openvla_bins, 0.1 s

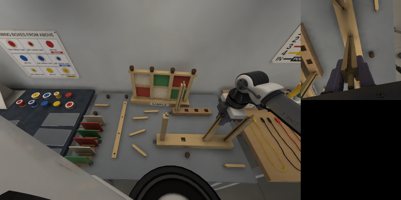R 320 92 556, 0 66 75, -2 75 -66, 23. Base. Head 26 48. Camera 1453, 0 -67 -74

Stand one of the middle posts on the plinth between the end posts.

128 128 128 128 128 128 0 128 128 128 128 128
